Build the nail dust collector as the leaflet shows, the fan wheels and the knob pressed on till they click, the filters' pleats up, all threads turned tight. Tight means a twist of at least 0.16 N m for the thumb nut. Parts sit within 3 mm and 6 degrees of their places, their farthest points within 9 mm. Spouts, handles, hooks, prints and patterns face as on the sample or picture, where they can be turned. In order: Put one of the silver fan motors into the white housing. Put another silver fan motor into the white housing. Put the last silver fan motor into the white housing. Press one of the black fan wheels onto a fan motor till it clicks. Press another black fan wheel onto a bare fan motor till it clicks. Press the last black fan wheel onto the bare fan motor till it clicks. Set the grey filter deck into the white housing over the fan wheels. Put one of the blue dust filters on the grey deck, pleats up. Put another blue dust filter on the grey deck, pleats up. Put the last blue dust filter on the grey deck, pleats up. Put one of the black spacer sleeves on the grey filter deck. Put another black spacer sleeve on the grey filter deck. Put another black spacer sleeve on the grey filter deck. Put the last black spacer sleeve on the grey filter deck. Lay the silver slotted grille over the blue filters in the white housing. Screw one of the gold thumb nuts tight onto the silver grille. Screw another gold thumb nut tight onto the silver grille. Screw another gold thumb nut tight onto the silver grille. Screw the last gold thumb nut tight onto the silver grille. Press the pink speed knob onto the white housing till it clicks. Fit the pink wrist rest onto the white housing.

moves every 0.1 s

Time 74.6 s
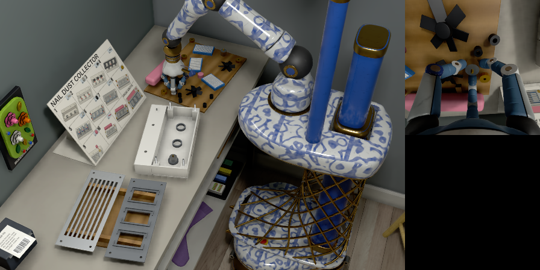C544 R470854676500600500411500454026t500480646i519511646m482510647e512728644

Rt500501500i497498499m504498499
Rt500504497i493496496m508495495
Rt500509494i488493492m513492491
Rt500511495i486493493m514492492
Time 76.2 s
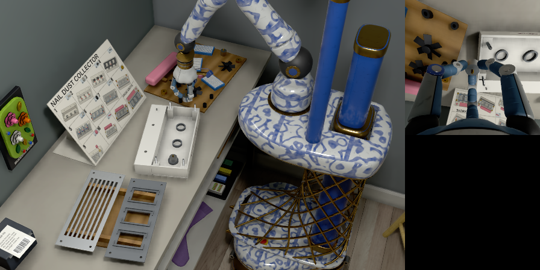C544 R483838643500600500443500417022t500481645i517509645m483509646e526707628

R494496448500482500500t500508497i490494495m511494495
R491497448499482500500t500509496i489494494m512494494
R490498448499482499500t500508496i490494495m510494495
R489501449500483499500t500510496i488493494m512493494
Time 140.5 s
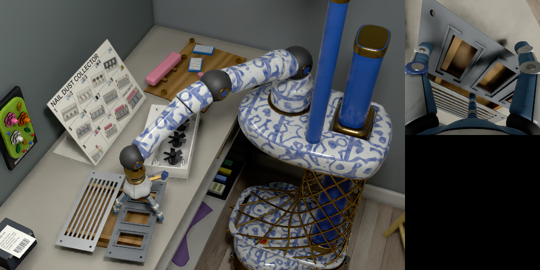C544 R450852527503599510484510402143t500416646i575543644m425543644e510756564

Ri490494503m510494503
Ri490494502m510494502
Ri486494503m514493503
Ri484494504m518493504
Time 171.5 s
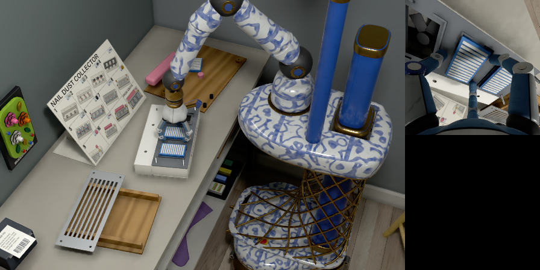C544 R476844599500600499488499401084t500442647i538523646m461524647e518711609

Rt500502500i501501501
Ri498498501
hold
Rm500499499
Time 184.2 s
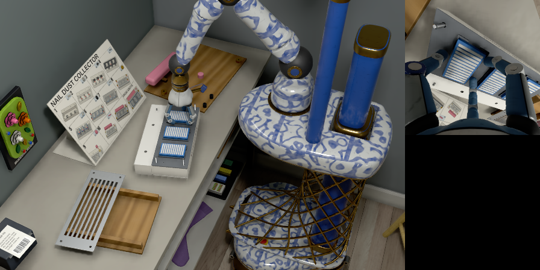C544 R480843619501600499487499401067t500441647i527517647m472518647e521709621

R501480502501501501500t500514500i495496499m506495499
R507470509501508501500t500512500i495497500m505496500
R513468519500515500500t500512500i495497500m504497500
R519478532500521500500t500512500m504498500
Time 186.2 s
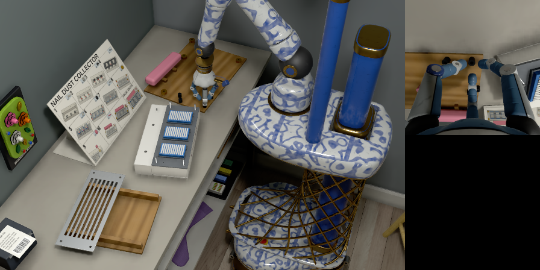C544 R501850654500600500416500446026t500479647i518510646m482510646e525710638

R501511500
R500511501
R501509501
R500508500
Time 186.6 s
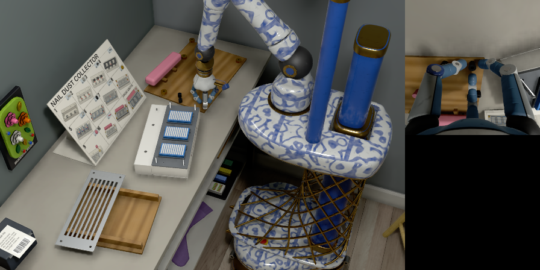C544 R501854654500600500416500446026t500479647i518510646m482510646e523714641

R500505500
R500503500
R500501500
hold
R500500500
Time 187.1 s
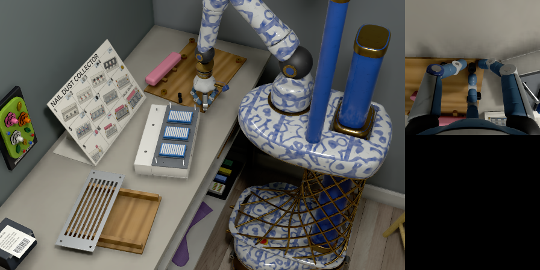C544 R501856654500600500416500446026t500479647i518510646m482510646e522715641

hold
Rt500503500i498499500m502499500
Rt500509500i494496500m507496500
Rt500505500i497498500m503498500
Rt500504498i495497498m505497498
Rt500502500i499500500m501499500
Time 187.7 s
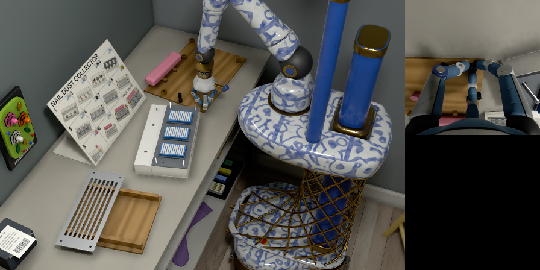C544 R501856654500600500416500446016t500485646i514508646m486508646e522715641

Rt500504501i497498501m503498501
Rt500499501i501501501m499501501
Rt500501498i497498498m504498497
Rt500505496i493496495m508496495
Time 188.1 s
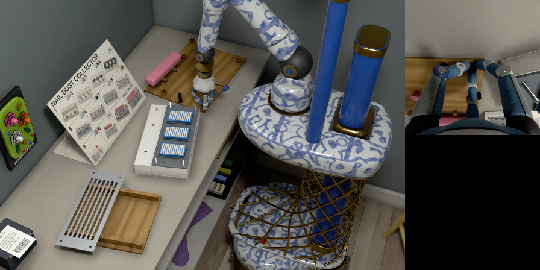C544 R501856654500600500416500446014t500486647i513508646m487507646e522715641

Rt500507495i490495494m510495494
R500499500t500506497i492496496m508495496
R500492500
R500482499
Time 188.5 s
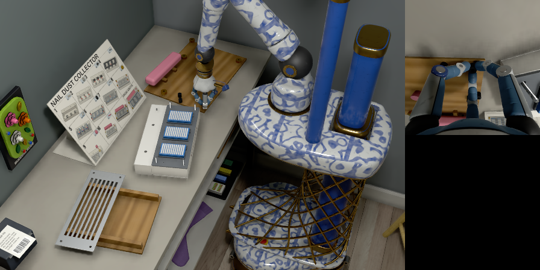C544 R501855654500600500416500446011t500487645i512507645m489507645e522714641

R499470497500501500500e515479482
R494462495i493495496
R482460486500502500500
R471463477500503500500
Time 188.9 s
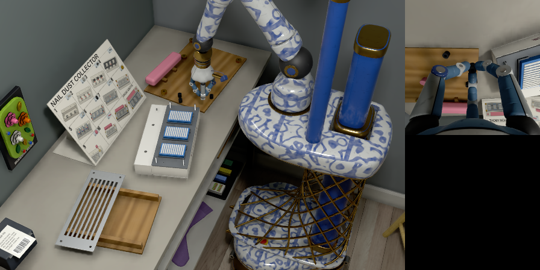C544 R498840651500600500415500447011t500486645i512507645m489506645e530704631

R462475467500503500500
R458489460500502500500
R461497454499503500500
R467498449499503500500
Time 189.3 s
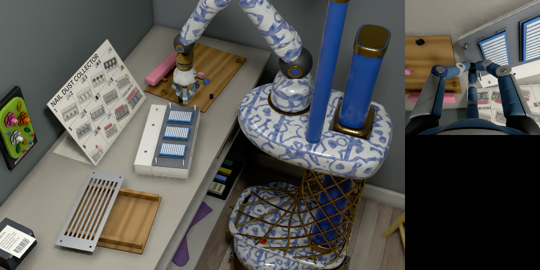C544 R482833635500600500413500451011t500486645i512506645m489506645e527704619

R473498446499503501500
R476499444500503501500
R479499442500503500500
R481498441499503501500
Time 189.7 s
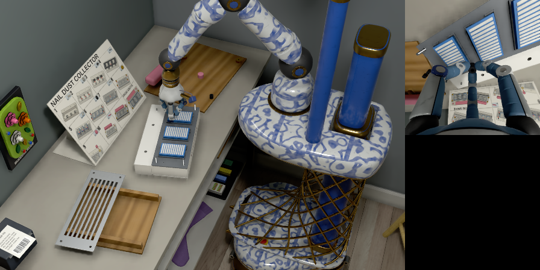C544 R473833614500600501411500455011t500486645i512506645m489506645e523707606

R483498442499503501500
R483497443499503501500
R484498445499502500500
R485498450499502500500e497512472
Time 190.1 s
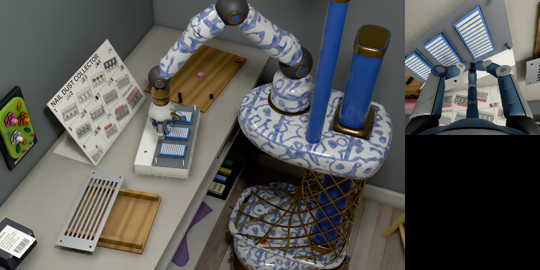C544 R465832587500600500409500459011t500486645i512506645m489506645e522711594

R487499457e498511475
R490499464500502501500e498510481
R492499474
R495499481
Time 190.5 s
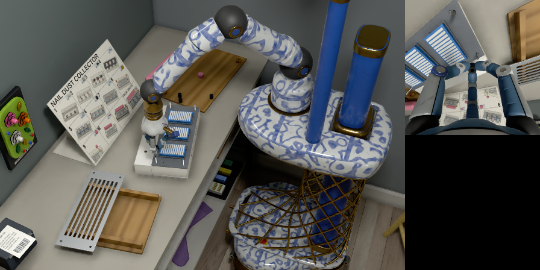C544 R461832571500600501408500461011t500486645i512506645m489506645e521715585

R497499490499500500500
hold
hold
Rt500506497m506495496
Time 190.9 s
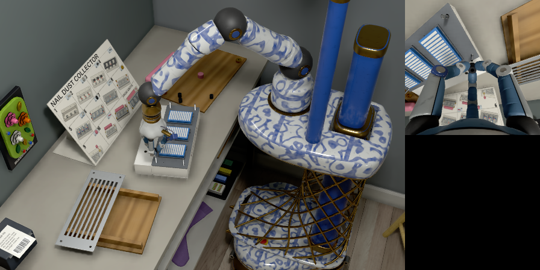C544 R460832569500600500408500461011t500486645i512506645m489506645e520716584

hold
hold
hold
R500506501
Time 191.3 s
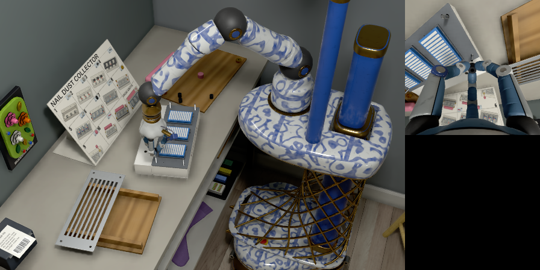C544 R460832569500600500408500461011t500486645i512506645m488506645e520716584

R500512501
R500512501
R500508500
R500506500
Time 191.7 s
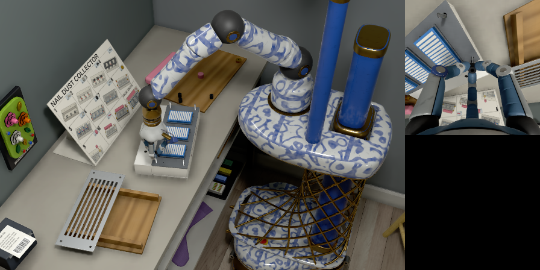C544 R460836569500600500408500461011t500486645i512506645m488506645e519718584

R500505500
R500505500
R500505500
R500508500
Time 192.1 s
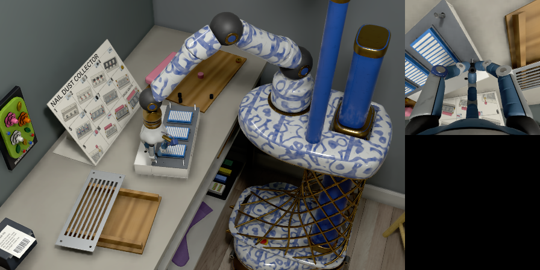C544 R460838569500600500408500461011t500486645i512506645m488506645e518719583

R500510501
R500511501
R500510500
R500508500
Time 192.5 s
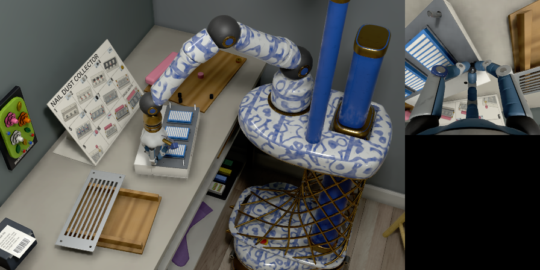C544 R460843569500600500408500461011t500486645i512506645m488506645e516722583

R501505500
R501503500
hold
hold
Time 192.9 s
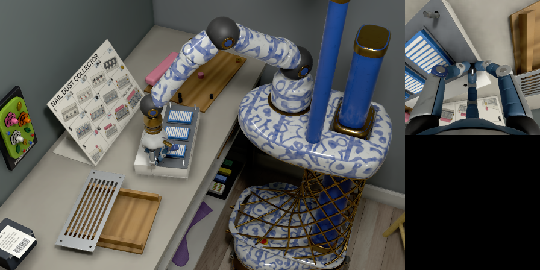C544 R460844569500600500408500461011t500487645i512506645m488506645e515723583

Rt500505498i495497498m505496497
R500499500t500502499i498499499m502499499
Rt500499500i501500500m499500500
R500498500t500499500i501501500m499501500
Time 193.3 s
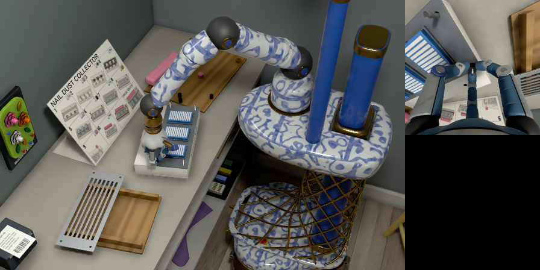C544 R460844569500600500408500461014t500485646i513507645m487507645e515722583

Rt500498500i502501500m498501500
R500498501t500498500i502501500m498501500
R500496501t500496500i503502500m497502500
R500492500t500496500i503502500m497502500
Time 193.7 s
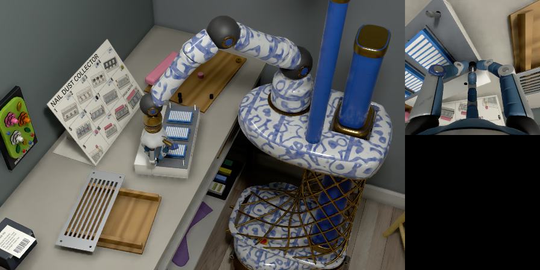C544 R460843569500600500408500461020t500482646i515509645m485508645e516722583

R500486500t500496501i503502501m497502501
R501479503i503502501m497502501
R503471515t500498501
R506467531
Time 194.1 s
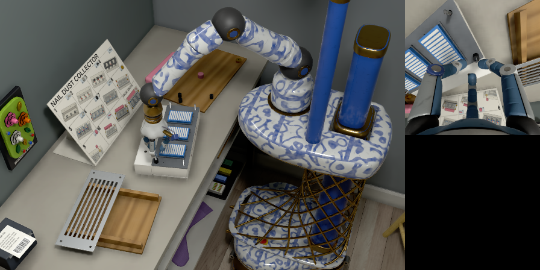C544 R461833573500600500408500461026t500479647i518510646m482510646e519716586

R509475548500499500500
R512488559
R512498564501498499500
R512503565501498499500e501493527
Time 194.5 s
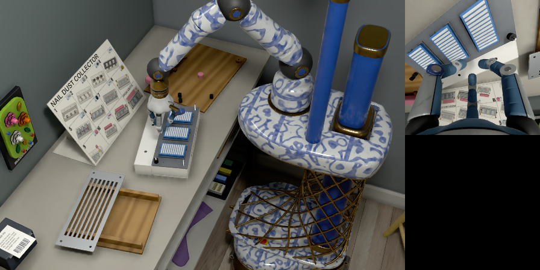C544 R464828594500600500409499459027t500479647i519511646m481510646e523708598

R513505565501498500500
R513505565
R513505565501498499500
R512506565
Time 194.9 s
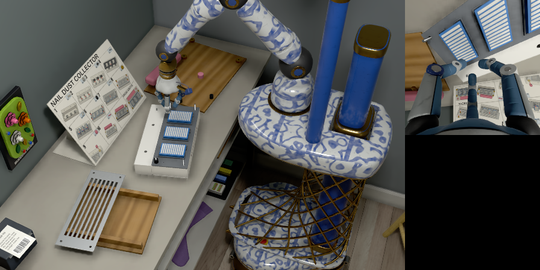C544 R469830622500600500410500457027t500479647i519511646m481510646e523707611

R512507564500498500500
R513509563500498500500
R512514560
R510520553501499500500
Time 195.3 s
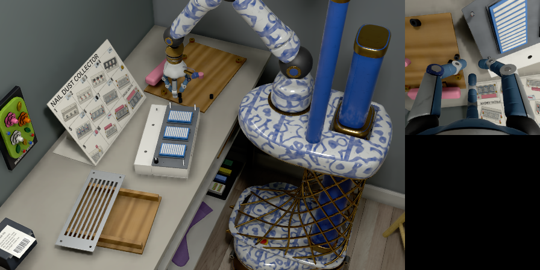C544 R474834648500600499411499455027t500479647i519511646m481510646e522709627

R508526541501499500500
R506529528
R502526515
R501520506501499500500
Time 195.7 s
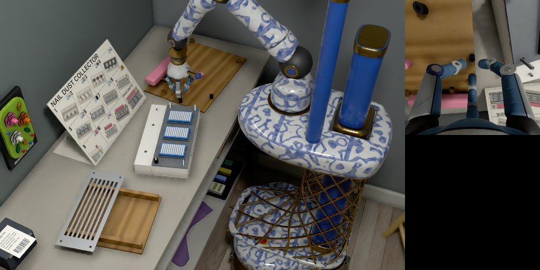C544 R476847661500600499411500454027t500479647i519511646m481510646e518717637

R500511501
hold
hold
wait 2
R501504500
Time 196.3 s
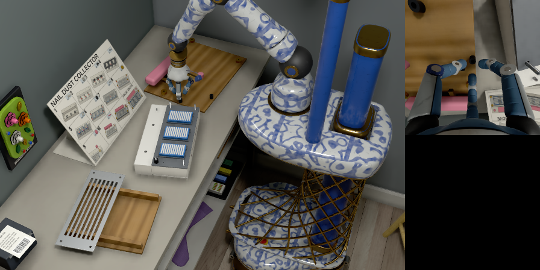C544 R476849662500600500412500453027t500479647i519511646m481510646e516719637

R502509499
R501511499
R501511499
R501510500e494507499
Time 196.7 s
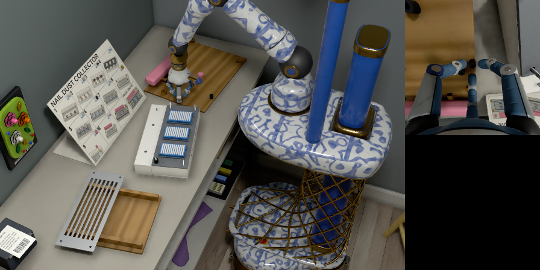C544 R477853661500600500412500453027t500479647i519511646m481510646e514721638

R500508500
R500505499
R500503499
R500502500
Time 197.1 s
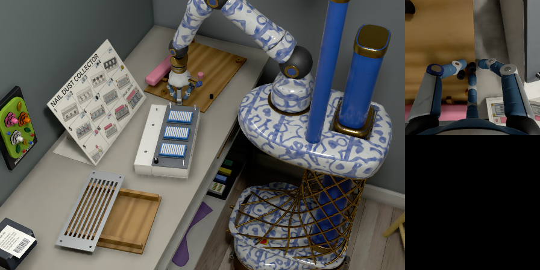C544 R477856661500600500412500453027t500479647i519511646m481510646e513723638

hold
hold
hold
Rt500506500i496498501m504498501
Rt500511500i491495501m509495501
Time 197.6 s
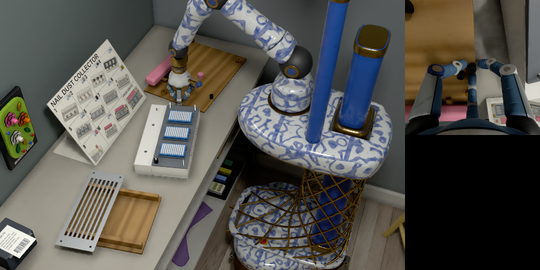C544 R477856661500600500412500453023t500481647i517510647m483510647e513723638

Rt500503499i497498499m503498499
Rt500507497i491495496m509495496
Rt500504500i499499500m502499500
Rt500504500i495497499m505498499
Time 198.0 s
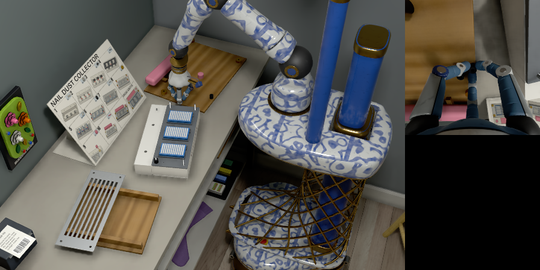C544 R477856661500600500412500453013t500487647i513507647m487507647e513723638

Rt500506498i491495496m509495496
Rt500508496i487493493m513492493
R500495500t500508495m512493493
R500486500i489494494
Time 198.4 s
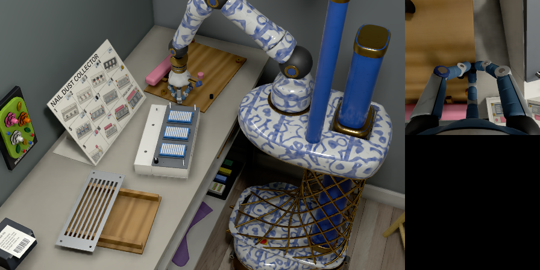C544 R477854661500600500412500453011t500488646i511506646m488507647e513723638

R501475496500501500500
R501465490
R502461479500501500500
R502464466
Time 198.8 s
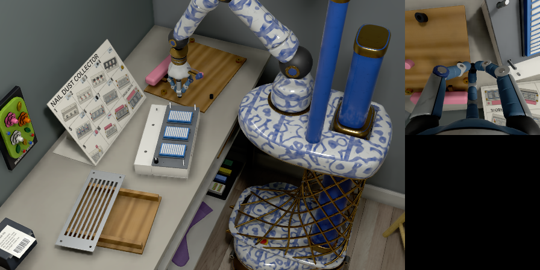C544 R477840655499600500411500455011t500488646i511506646m488506646e519713632

R503473454499501500500
R503483448499502500500
R503491445
R503495444500501499500
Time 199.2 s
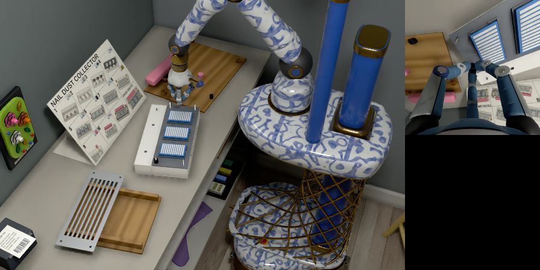C544 R479833633499600500410499456011t500488646i511506646m488506646e525705619

R503497444499501499500
R503498444499502500500
R503498444
R503499443499501500500
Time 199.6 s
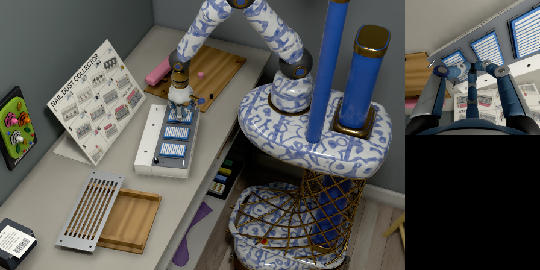C544 R481832609500600501409500458011t500488646i511506646m488506646e528703606

R503499443499501500500
R503498444499502500500
R503498445t500507497i489496494e507502470
R503498445499501500500
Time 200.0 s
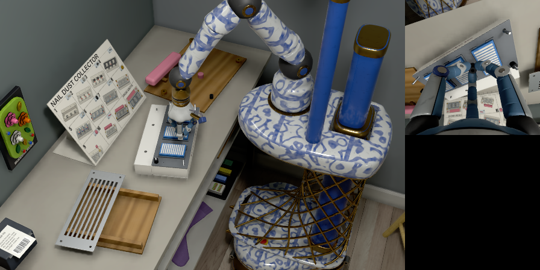C544 R482832586500600500408500460011t500488646i511507646m488506646e531703594

R503498450
R503498457499501500500
R502499466
R501499474
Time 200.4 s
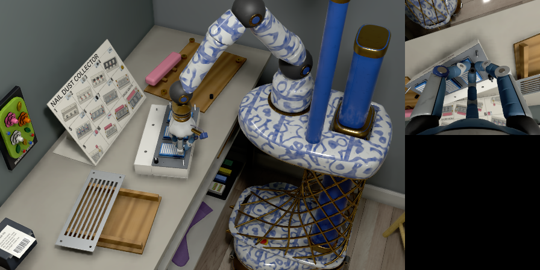C544 R484831570500600500408500461011t500487646i511507646m488506646e533705585

R501499484
R501500493
hold
hold
hold
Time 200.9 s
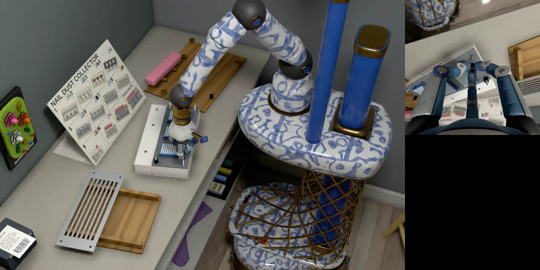C544 R484831566500600500408500461011t500487646i511507646m488506646e534706583

hold
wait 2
R500505501
R501511502
R501512502
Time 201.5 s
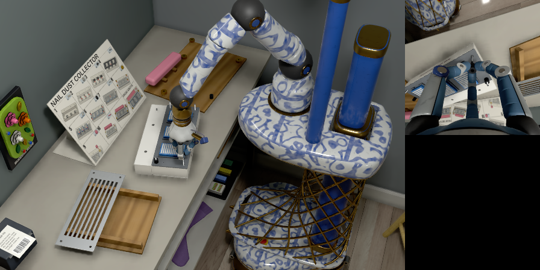C544 R484834566500600500408500461011t500487646i511507646m488506646e532707583

R500509501
R500506500i490495495m513495493
R500504500
R500504500
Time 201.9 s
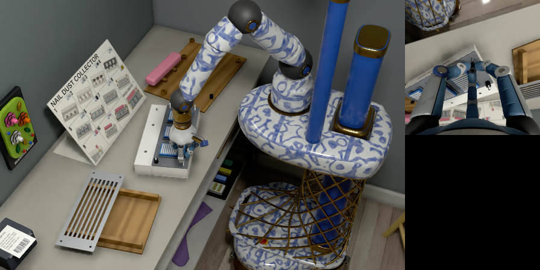C544 R484837566500600500408500461011t500487646i511507646m488506646e531708582

R501506500
R500508500
R500510500
R500510500
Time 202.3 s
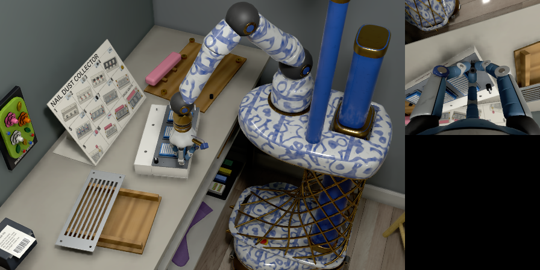C544 R484840566500600500408500461011t500487646i511507646m488507646e529710581

R500510500
R500508501
R500506501
hold
